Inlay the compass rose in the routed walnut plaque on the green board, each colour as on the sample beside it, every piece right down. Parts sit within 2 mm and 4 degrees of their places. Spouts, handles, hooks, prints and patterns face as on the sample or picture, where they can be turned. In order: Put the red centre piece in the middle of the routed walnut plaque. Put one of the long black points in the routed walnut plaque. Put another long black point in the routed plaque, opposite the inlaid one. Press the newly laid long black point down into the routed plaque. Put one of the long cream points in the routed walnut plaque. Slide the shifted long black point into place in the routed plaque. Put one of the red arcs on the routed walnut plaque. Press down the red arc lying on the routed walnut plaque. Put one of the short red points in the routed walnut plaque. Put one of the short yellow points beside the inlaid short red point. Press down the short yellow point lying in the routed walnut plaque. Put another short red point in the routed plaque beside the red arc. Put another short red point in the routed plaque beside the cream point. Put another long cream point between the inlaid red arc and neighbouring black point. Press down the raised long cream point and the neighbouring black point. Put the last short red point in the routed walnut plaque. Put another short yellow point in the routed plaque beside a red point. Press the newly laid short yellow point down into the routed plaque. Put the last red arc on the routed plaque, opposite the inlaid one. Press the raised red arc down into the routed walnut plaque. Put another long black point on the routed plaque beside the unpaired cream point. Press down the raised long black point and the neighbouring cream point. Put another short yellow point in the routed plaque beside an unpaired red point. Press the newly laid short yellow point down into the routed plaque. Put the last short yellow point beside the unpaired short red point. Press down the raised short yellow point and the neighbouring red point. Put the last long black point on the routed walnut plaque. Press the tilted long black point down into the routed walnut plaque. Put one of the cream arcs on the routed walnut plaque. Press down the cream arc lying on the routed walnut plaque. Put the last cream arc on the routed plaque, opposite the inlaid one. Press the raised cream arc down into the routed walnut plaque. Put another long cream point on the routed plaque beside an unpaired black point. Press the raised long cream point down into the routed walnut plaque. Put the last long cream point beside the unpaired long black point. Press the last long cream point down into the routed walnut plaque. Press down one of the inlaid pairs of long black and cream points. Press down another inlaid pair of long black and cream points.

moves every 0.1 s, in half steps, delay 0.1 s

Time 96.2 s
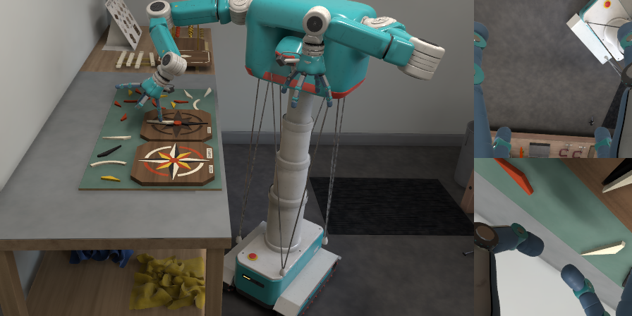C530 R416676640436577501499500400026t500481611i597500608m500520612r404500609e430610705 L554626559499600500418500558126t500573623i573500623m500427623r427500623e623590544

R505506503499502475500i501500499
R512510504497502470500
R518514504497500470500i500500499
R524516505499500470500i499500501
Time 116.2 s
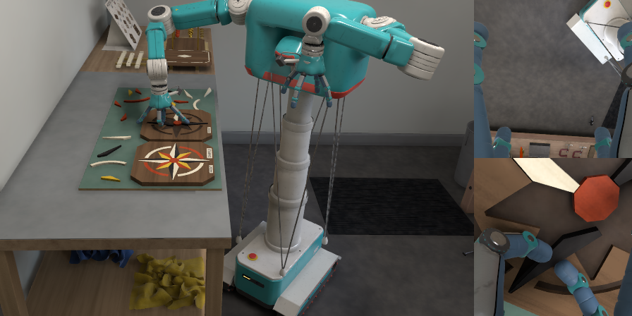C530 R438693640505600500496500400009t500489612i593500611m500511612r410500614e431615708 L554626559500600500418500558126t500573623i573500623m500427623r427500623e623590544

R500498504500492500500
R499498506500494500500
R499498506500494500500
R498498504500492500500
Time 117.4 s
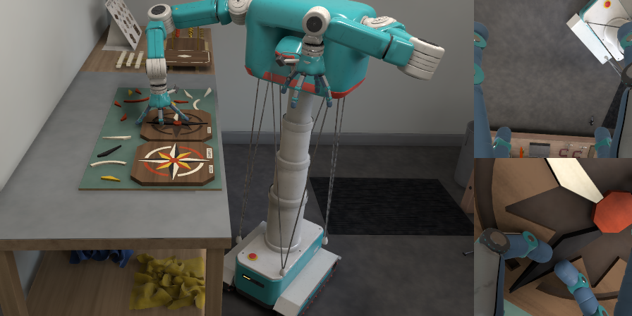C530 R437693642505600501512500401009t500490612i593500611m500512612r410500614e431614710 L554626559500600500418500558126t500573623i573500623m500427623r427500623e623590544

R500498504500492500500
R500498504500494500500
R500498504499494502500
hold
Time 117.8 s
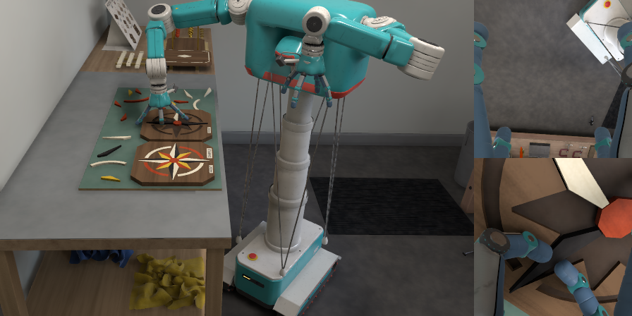C530 R437693643505600501518500402009t500490612i593500611m500512612r410500614e431614710 L554626559500600500418500558126t500573623i573500623m500427623r427500623e623590544

R502498501500498500500
Re498494495
hold
hold
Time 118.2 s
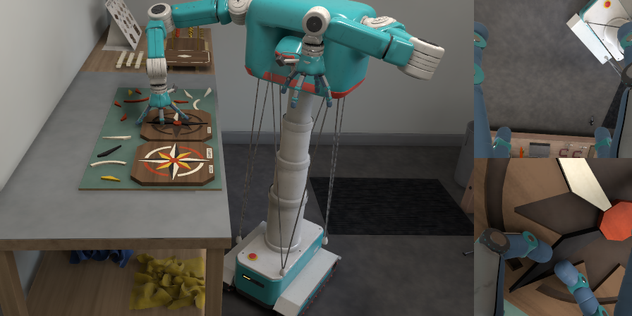C530 R437693643505600501520500402009t500490612i593500611m500512611r410500614e431613710 L553626559500600500418500558126t500573623i573500623m500427623r427500623e623590544

Rm500498499r498500498
Rt500501500m500499500r499500499
Rt500499500m500501500r499500500
Rt500497500m500502500
Rm500503500
Rm500502500
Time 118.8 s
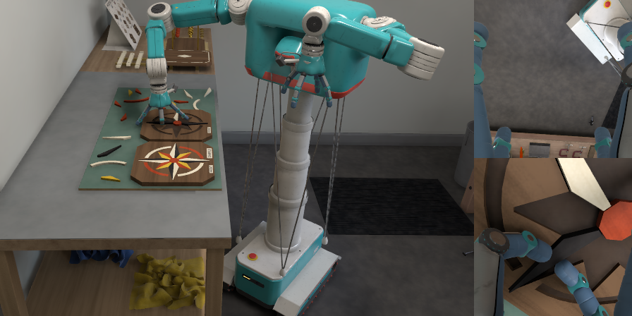C530 R437693643505600501520500402010t500489612i593500611m500512612r411500614e430613710 L554626559500600500418500558126t500573623i573500623m500427623r427500623e623590544

R499496502r501500501
R499490502r502500502
R499486502i501500499r499500499
R502490501i502500498r496500497
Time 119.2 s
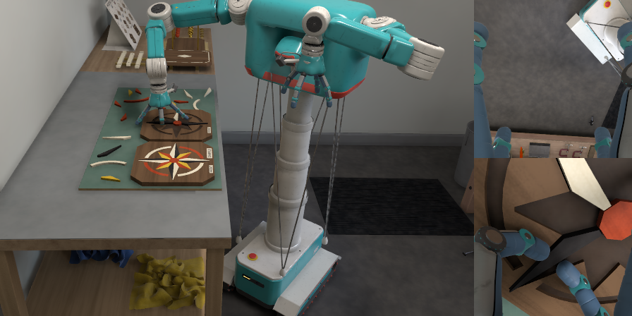C530 R437693643505600501520500402014t500487612i593500611m500514612r410500614e430613710 L554626559500600500418500558126t500573623i573500623m500427623r427500623e623590544

Rr494500495
Ri503500497
Rr497500497
R499496502r498500498
R495486511m500499500
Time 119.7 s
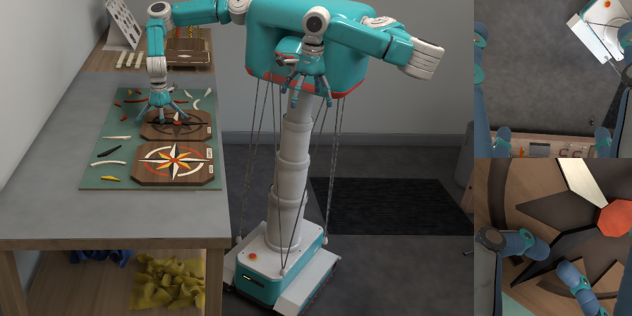C530 R437692643505600501520500402014t500487612i593500611m500514612r406500610e430612710 L554626559500600500418500558126t500573623i573500623m500427623r427500623e623590544

R488476523500498500500r497500497
R480474539499494502500
R471476553499494502500r498500498
R464484567499492502500
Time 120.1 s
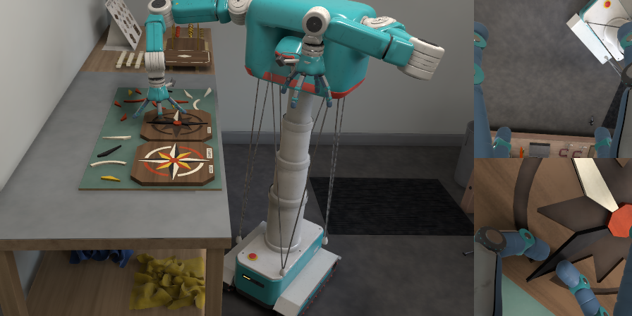C530 R434688648504600501522500402013t500487612i593500611m500513612r407500611e430608715 L554626559500600500418500558126t500573623i573500623m500427623r427500623e623590544

R457494577499490502500
R455498580499490502500r498500498
R455498580500490504500
R455498580500490504500r498500498
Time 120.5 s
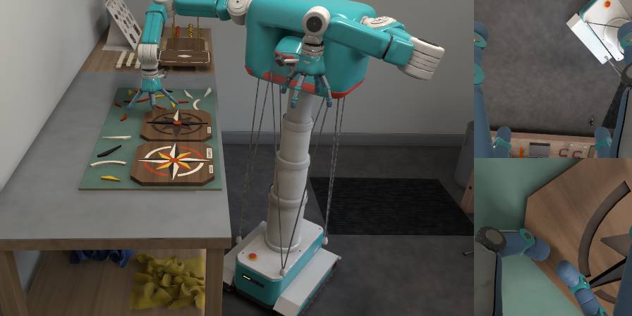C530 R425686664503600501528500404013t500487612i593500611m500513612r407500612e433600727 L554626559500600500418500558126t500573623i573500623m500427623r427500623e623590544

R455498580499490502500r496500496
R455496580499490502500
R455498580498490504500
R460502572498492504500
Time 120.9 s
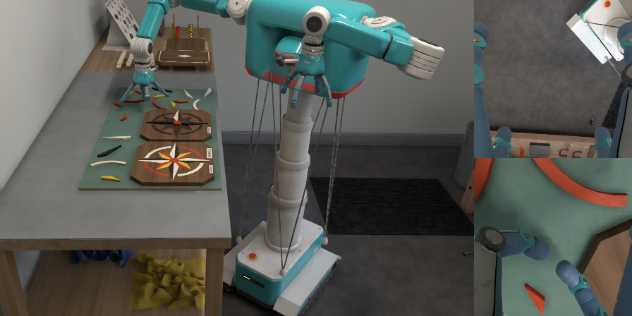C530 R414686681501600501536500407013t500487612i593500611m500513612r408500612e436592737 L554626559500600500418500558126t500573623i573500623m500427623r427500623e623590544

R466508559501492503500
R475516546
R483522534500496500500
R490520520
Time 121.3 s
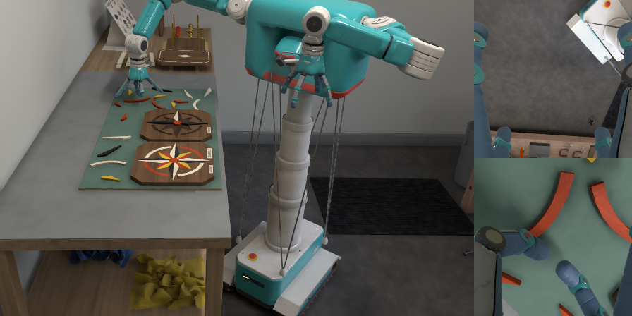C530 R406689695499600500541501409013t500487612i593500611m500513612r408500612e439589741 L554626559500600500418500558126t500573623i573500623m500427623r427500623e623590544

R496516509
hold
R502502501
R502498501
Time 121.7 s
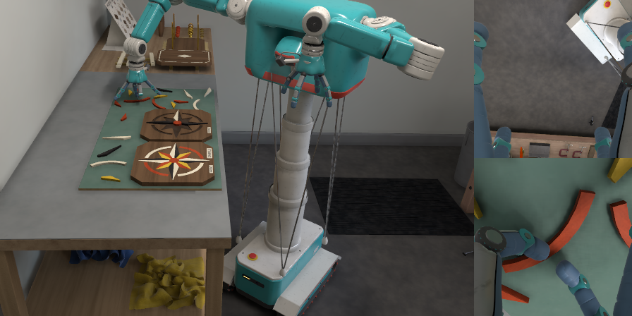C530 R405692697499600500542500409013t500487612i593500611m500513612r408500612e438591741 L554626559500600500418500558126t500573623i573500623m500427623r427500623e623590544

hold
R500498500
R500506500499500502500
R502512501
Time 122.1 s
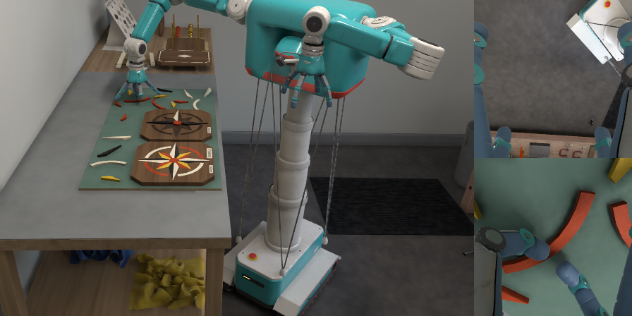C530 R405693697499600500542500409013t500487612i593500611m500513612r408500612e438591741 L554626559500600500418500558126t500573623i573500623m500427623r427500623e623590544

R502514501
R501512503
hold
hold
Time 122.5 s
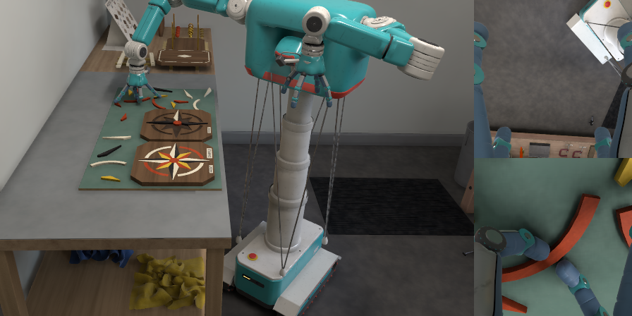C530 R405696697498600500542500409013t500487612i593500611m500513612r407500611e438593740 L554626559500600500418500558126t500573623i573500623m500427623r427500623e623590544

Rr496500496
Rt500505500m500495500r496500497
Rr497500497
R500498500t500506499m500494499
Rt500501499m500498499
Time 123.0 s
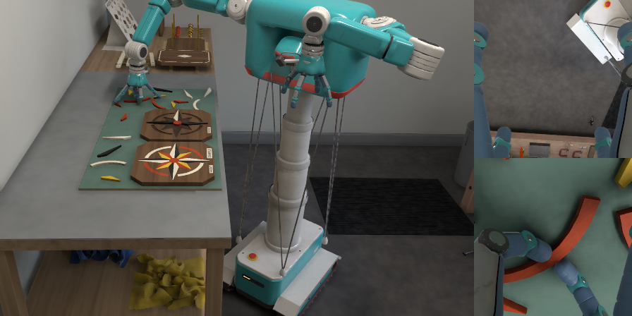C530 R405696697498600500542500409007t500490612i593500611m500511612r405500610e438594740 L554626559500600500418500558126t500573623i573500623m500427623r427500623e623590544

Rt500503497i502500498m500495496r501500501
Ri499500500r504500503
Ri499500501m500495497r505500504
Ri499500501r505500504
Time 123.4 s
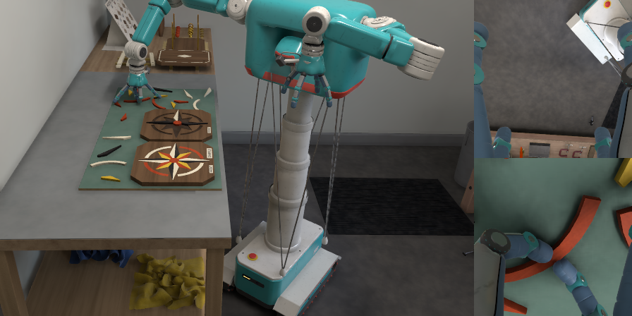C530 R405696697498600500542500409006t500490612i592500612m500510612r405500610e438594740 L554626559500600500418500558126t500573623i573500623m500427623r427500623e623590544

hold
Rr505500503
hold
Ri499500500r505500504
Rr502500502
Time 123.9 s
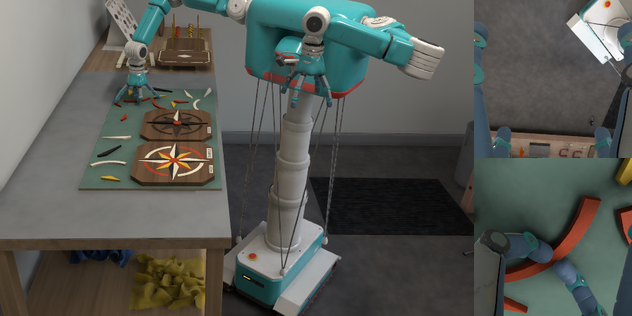C530 R405696697498600499542500409006t500490612i591500613m500510612r408500612e438594740 L554626559500600500418500558126t500573623i573500623m500427623r427500623e623590544

R502494501
R502484501i496500503r505500503
R502472496
R504464491500504500500r504500503
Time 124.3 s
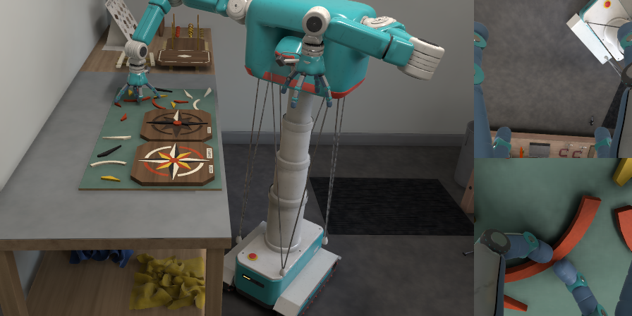C530 R405695697498600500542500409006t500490612i589500614m500510612r410500613e438593740 L554626559500600500418500558126t500573623i573500623m500427623r427500623e623590544

R509464478500512500500
R518468460500518500500
R524476443500526500500
R531488428501532498500
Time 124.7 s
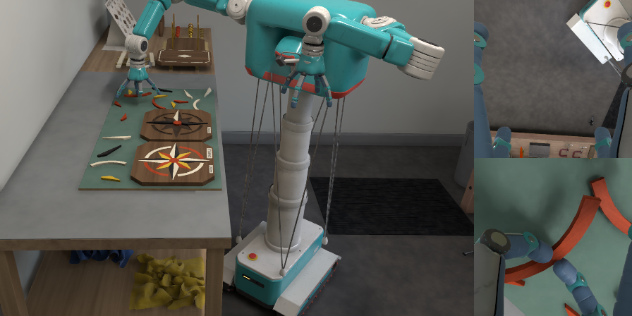C530 R407688692498600500535501406006t500490612i586500617m500510612r414500616e439589740 L554626559500600500418500558126t500573623i573500623m500427623r427500623e623590544

R535496421501536498500e481524466
R535498421500538500500e479530461
R536496420498536499500e483534462
R536498420498538499500e482536455
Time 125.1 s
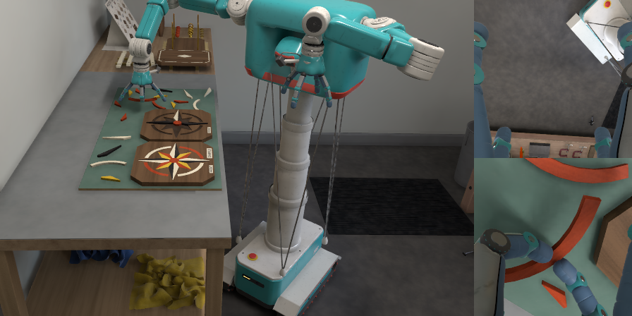C530 R414686675499600501509501400006t500490612i585500617m500510612r414500616e435595734 L554626559500600500418500558126t500573623i573500623m500427623r427500623e623590544

R536500420500538500500
R536498420500536500500
R536496420500538500500
R535496421500538500500
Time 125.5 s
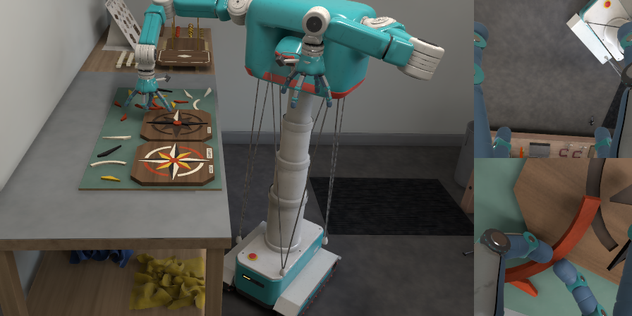C530 R423686657499600500481500402006t500490612i585500617m500510612r414500616e431603723 L553626559500600500418500558126t500573623i573500623m500427623r427500623e623590544

R535498421500538500500
R535498421499536502500
R532496427499534502500
R529496434500530500500
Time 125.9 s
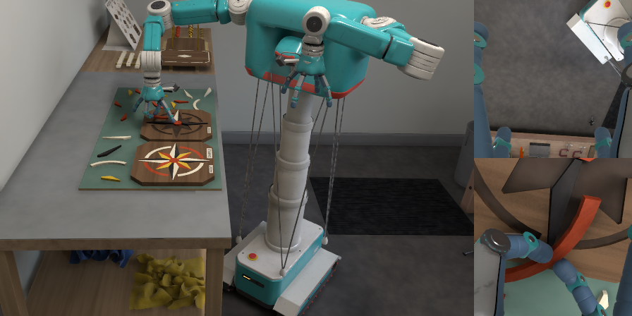C530 R430686639499600501454500411006t500490612i585500617m500510612r414500616e430611708 L553626559500600500418500558126t500573623i573500623m500427623r427500623e623590544

R524500447500526500500
R516508463500518500500
R511514479500512500500 L501498503
R508514488
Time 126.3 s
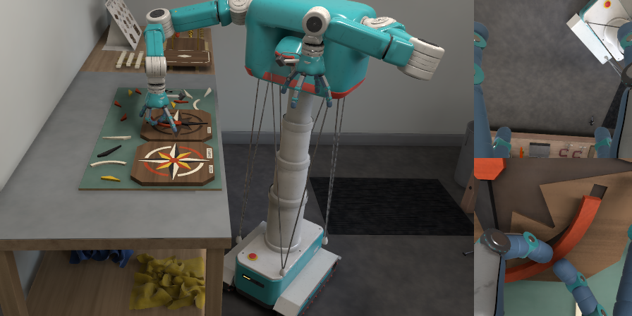C530 R435687627499600501437500422006t500490612i585500617m500510612r414500616e431616697 L554626559500600500418500558126t500573623i573500623m500427623r427500623e623590544

R504510496
R502504501
hold
hold
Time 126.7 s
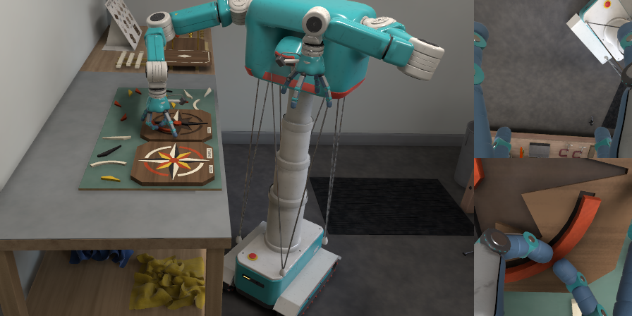C530 R436690625499600501436500424006t500490612i585500617m500510612r414500616e432618695 L553626559500600500418500558126t500573623i573500623m500427623r427500623e623590544

hold
R502504501497502501500
R502510501
R502510501497500501500
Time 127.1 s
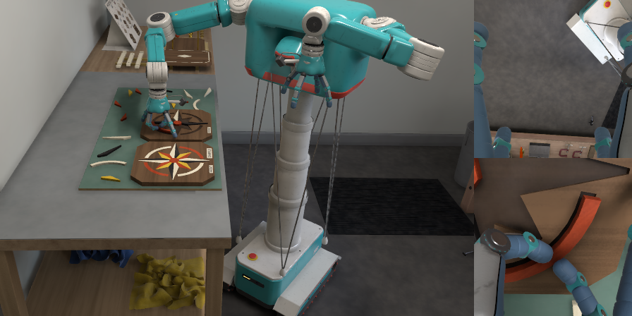C530 R436691626499600500435499424006t500490612i585500617m500510612r414500616e432618695 L553626559500600500418500558126t500573623i573500623m500427623r427500623e623590544

R502506501
R501502503t500503498i501500499r501500501
hold
R501500503502500501500
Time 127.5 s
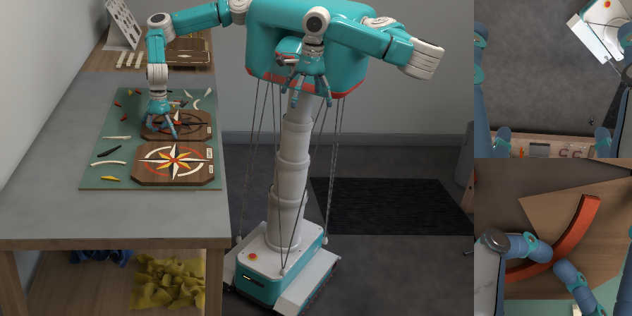C530 R436692625499600499435498424006t500490612i586500616m500510612r414500616e432619696 L554626559499600500418500558126t500573623i573500623m500427623r427500623e623590544

Ri499500501r501500500
Rt500503499m500496498r500500499
Rt500501499i499500500m500499499r499500500
Rt500499500i501500499m500501500r501500501
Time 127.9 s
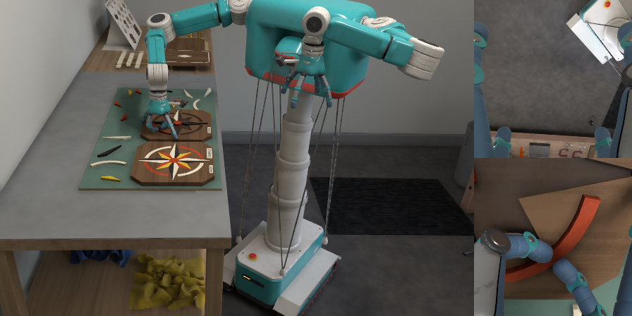C530 R437692625498600499435499424006t500490612i587500616m500510612r414500616e432619695 L554626559500600500418500558126t500573623i573500623m500427623r427500623e623590544

Rt500498500i501500499m500502500r500500501
Rt500498500i499500500
R502500501i499500501
R502498501t500496500m500504500r499500499
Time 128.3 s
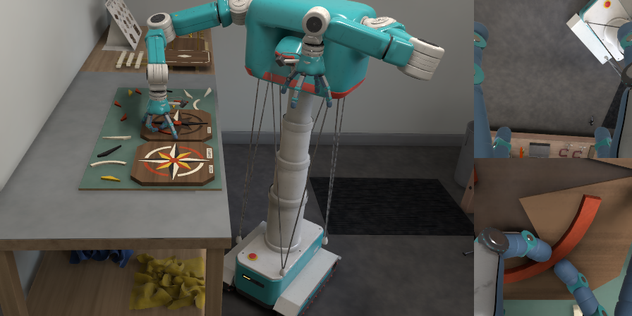C530 R436693626498600500435499424010t500488612i587500615m500512612r413500616e432619695 L554626559500600500418500558126t500573623i573500623m500427623r427500623e623590544

R500488500t500492500i502500499m500509500r496500497
R498478504501500503500i505500497m500508499
R487470512508500511500i508500494r491500493
R475468523516500517500r494500495e495472488
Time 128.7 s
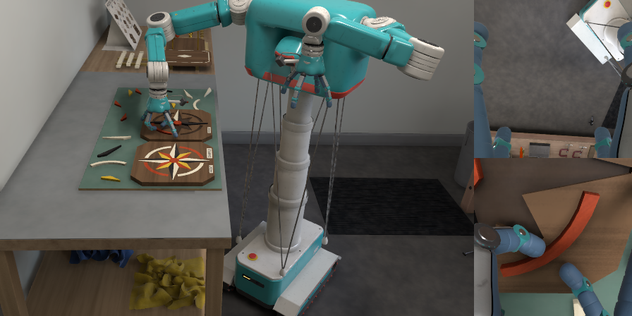C530 R436690626497600501435498424024t500481612i590500614m500518611r410500614e432618696 L553626559500600500418500558126t500573623i573500623m500427623r427500623e623590544

R470470528521500521500m500501500r497500497
R470472528521500524500i502500498r497500497
R473472527522500527500r497500497
R475472523522500527500r497500497
